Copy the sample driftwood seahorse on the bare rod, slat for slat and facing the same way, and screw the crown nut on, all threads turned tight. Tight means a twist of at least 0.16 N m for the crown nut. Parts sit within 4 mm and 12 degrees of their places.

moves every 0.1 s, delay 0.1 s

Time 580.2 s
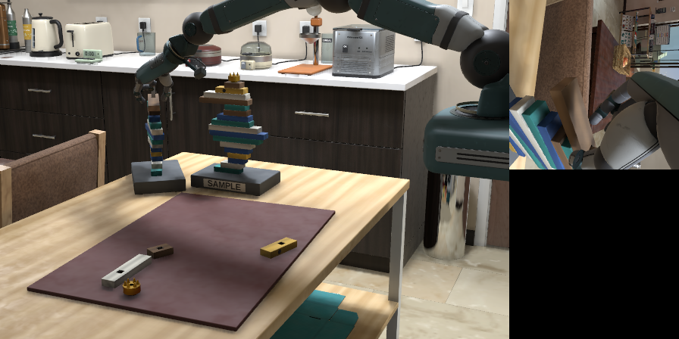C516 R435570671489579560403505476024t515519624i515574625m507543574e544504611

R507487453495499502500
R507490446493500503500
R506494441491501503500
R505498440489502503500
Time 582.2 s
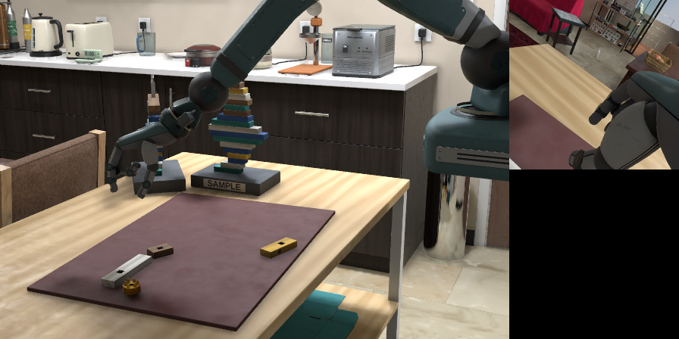C516 R439596545480593468404488526024t515519624i515574625m507543574e542492566

R498535455484508498500
R499534462486506498500
R499531471490505498500
R499528481493503499500
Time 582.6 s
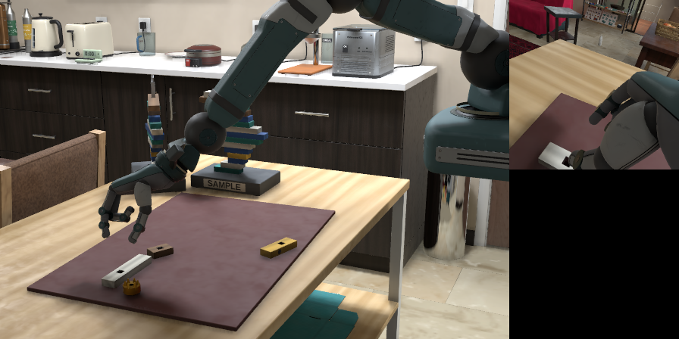C516 R439610528479585452407498537024t515519624i515574625m507543574e537504558

R500519491496502500500
R501508497
hold
hold
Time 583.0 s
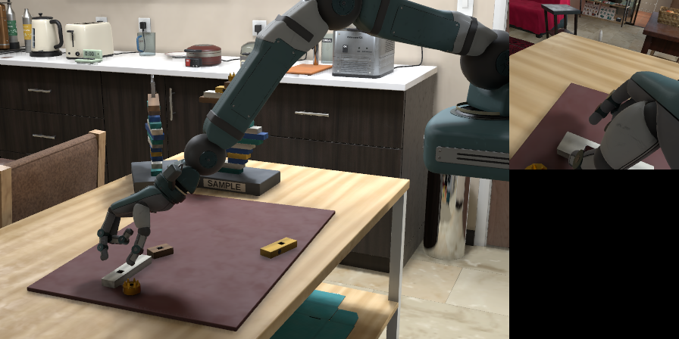C516 R439615525478583449408500539024t515519624i515574625m507543574e536508557

hold
R500508500
R500516500
R500519500
R500516501
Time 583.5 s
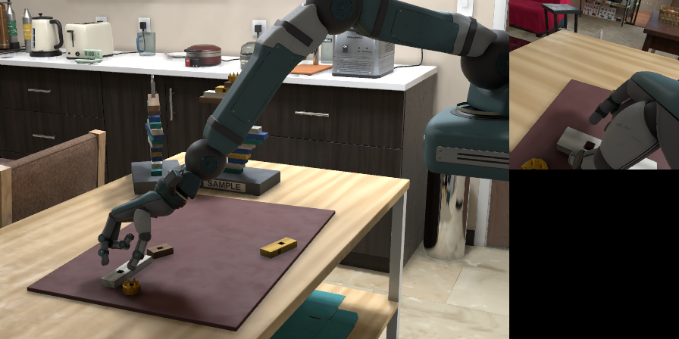C516 R439620525478583449408500539024t515519624i515574625m507543574e534513557

R500509501
hold
hold
Rt500505500i500496500
hold
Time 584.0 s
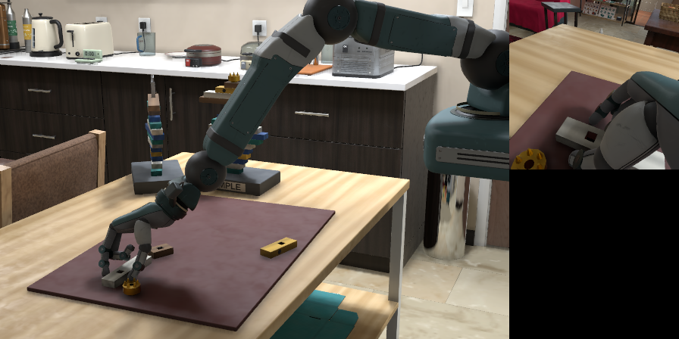C516 R439623525478583449408500539024t515519624i515574625m507543574e534515557

Rt500505500
Rt500505500i500496500
Rt500504500
Rt500504500i500496500
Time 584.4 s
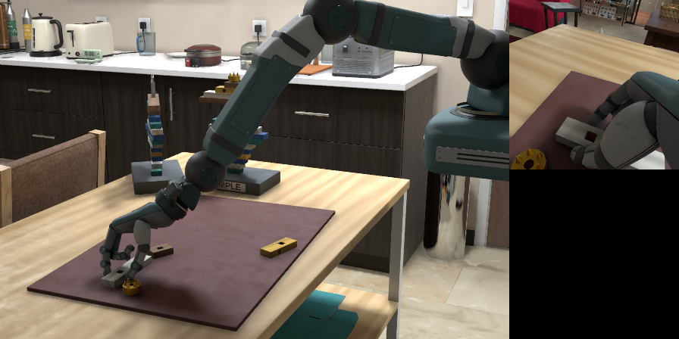C516 R439623525478583449408500539015t515526624i515569625m507543574e534515557

Rt500505500i500496500
Rt500503499i501498499
Rt500508498i501492498m500500498
Rt501514495i502487496m500500497
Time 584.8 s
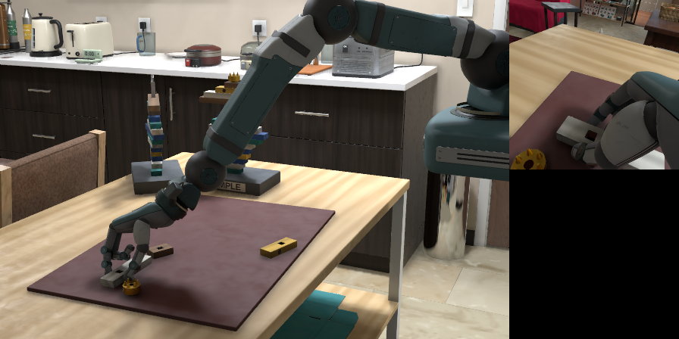C516 R439623525478583449408499539013t516528625i515568625m507543574e534515557

Rt501515495i502486496m500500497
Rt501515496i502485496m500500497
R500498500t501514496m500500497
R500488500t501511497i502488497m500500497
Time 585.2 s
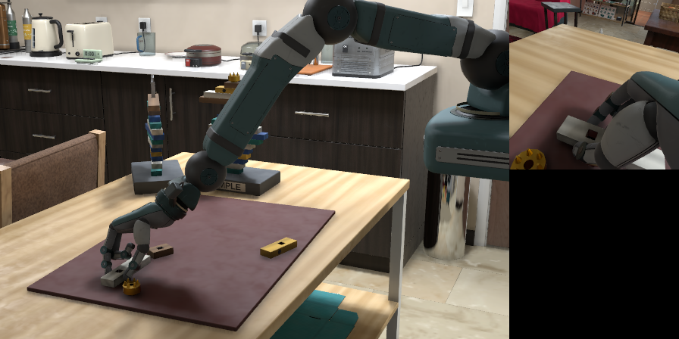C516 R439623525478583449408499539011t515529624i516567625m507544570e534515557

R500478500t501507499i501493499m500500497
R501473500t500505499i500494499m500500497
R501473500m500500497
R500474500
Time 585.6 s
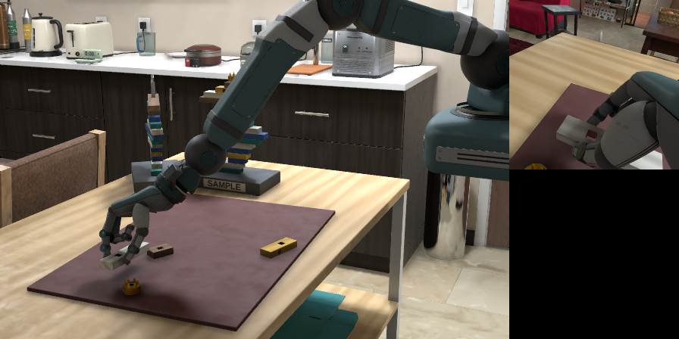C516 R439614525478583449408499539012t515528624i515567625m507544566e536509557

R500473500m500501498
R500473500
R500475500
R500485500
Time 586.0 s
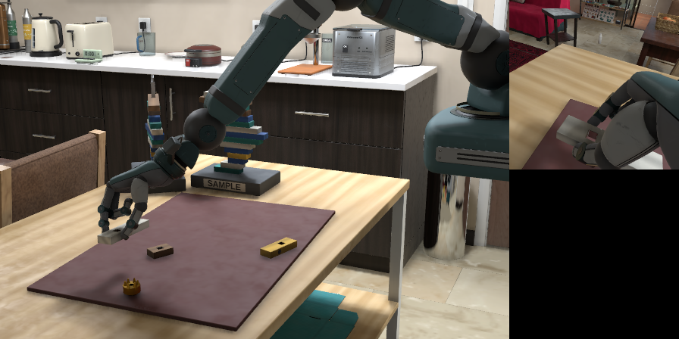C516 R439601525478583449408499539012t515528624i515567625m507545564e540498558

hold
hold
hold
hold
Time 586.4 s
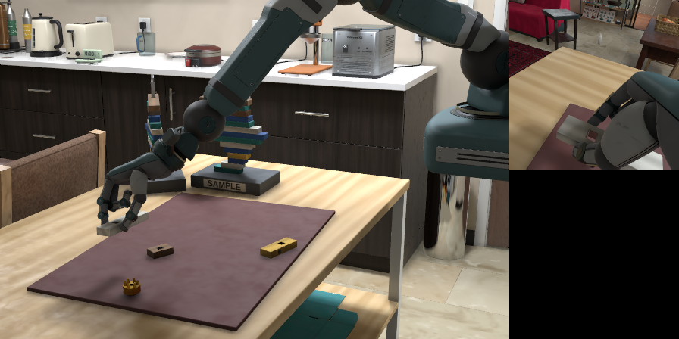C516 R439600525478583449408499539012t515528624i515567625m507545564e540498558

R501500500
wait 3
R500502500
R500508500e500509500
R501517500e501517500
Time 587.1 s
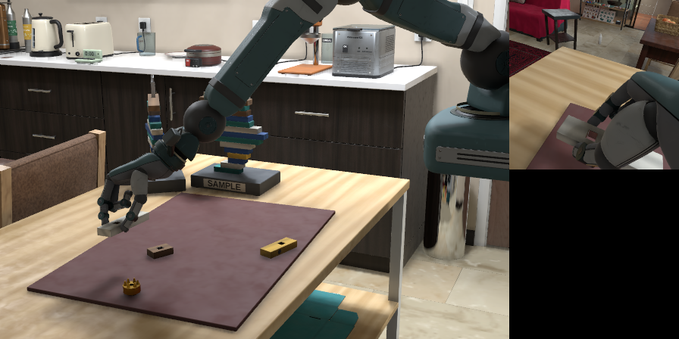C516 R439600525478583449408499539012t515528624i515567625m507545564e540498558

R501523500e500522500
R500522500e499522500
R500519500e500520500
R500512500e501514500
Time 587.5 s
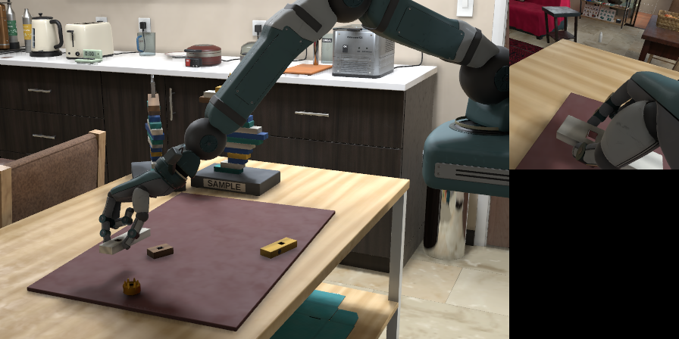C516 R439610525478583449408499539012t515528624i515567625m507545564e540509558

hold
hold
hold
hold
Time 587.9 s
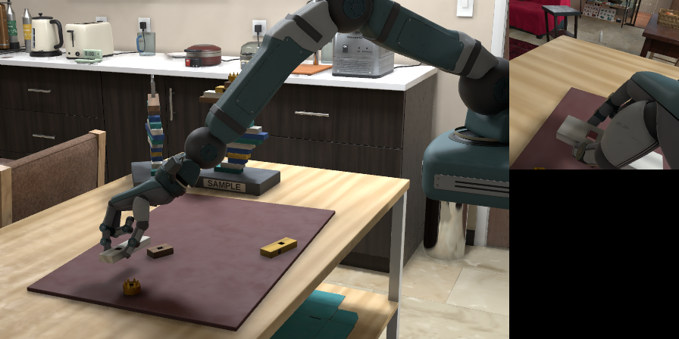C516 R439612525478583449408499539012t515528624i515567625m507545564e540510558

hold
R514496521507497497500
R527491541514494493500
R530484547520487489500t500507498i501493498
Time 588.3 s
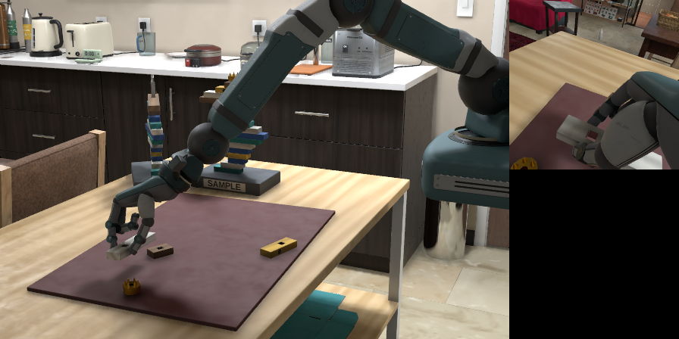C516 R443612531482587455407500536012t515528624i515567625m507545564e541507560

R528481544525480485500t501508498i502491498
R524481539525474482500t501510497i502490497
R522482536524471481500t501512497i502488497
R521485533521468480500t501513497i501487497m500500499
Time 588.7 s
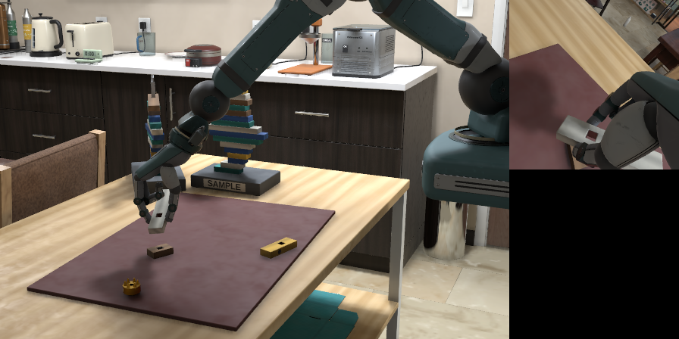C516 R455604550511598487401512507012t515528624i516566625m507545564e548496567

R519488532518467479500t502515496i502486496
R518491529514466479500
R518494528511465479500
R519497528507463478500t501514496
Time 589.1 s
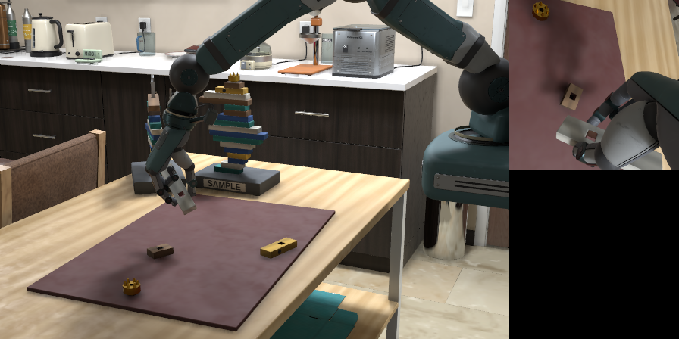C516 R466599566538588527420547462011t516529624i516566625m507545563e545499571

R519499527504463478500
R518503526500464478500
R518505525497464478500
R519508526494465478500
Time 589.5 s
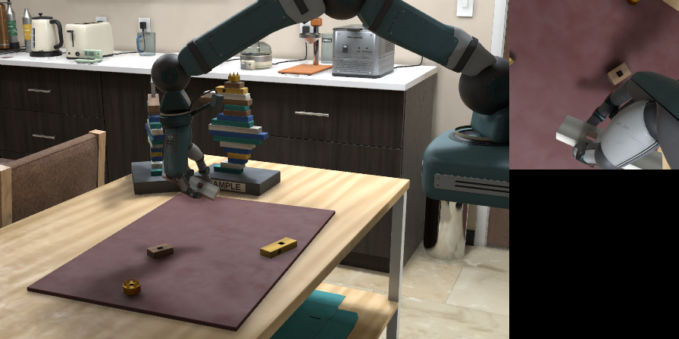C516 R473599577542576550462565434011t515529624i516566625m507545563e541505574

R519510526490465479500
R518513525487466479500
R518516525484468478500
R518520525480470479500
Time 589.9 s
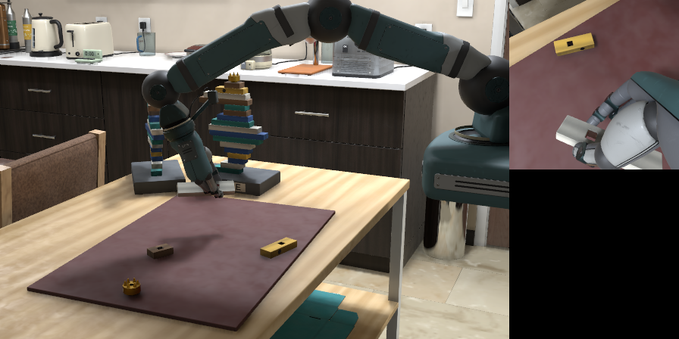C516 R481604589536572559521555419011t515529624i516566625m507545563e535516578

R517523524477472480500
R515527523476476482500
R512529519477481485500
R509527513483487489500
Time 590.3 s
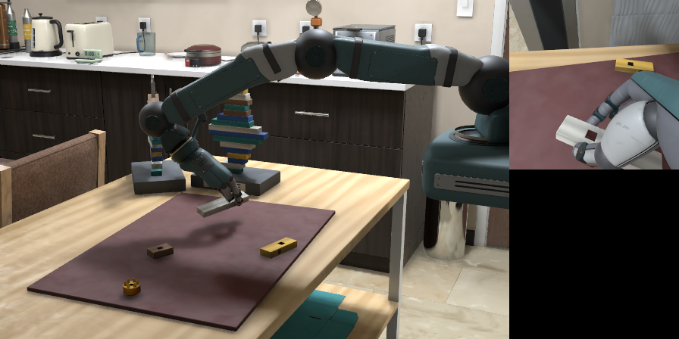C516 R488617601537582545566511426011t515529624i516566625m507545563e530540587

R506523507490493494500
R502514502495497497500t502510498i501490498
Rt502505499i500494499
hold
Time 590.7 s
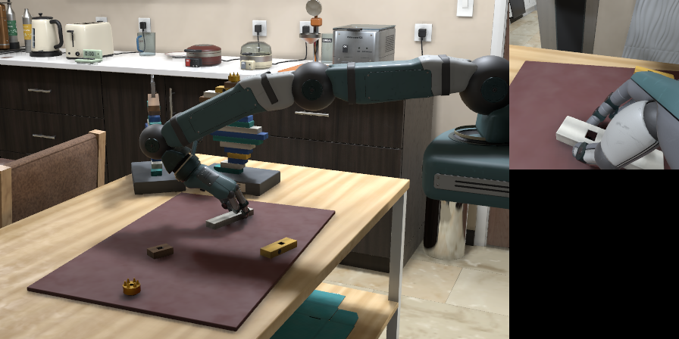C516 R489623603539583539571499430012t516528624i516567625m507545563e530552588

Rm500500501
Rt500505499i500495499
Rt500502500i500498500m499500500
Rt500499500i501501500m500500499
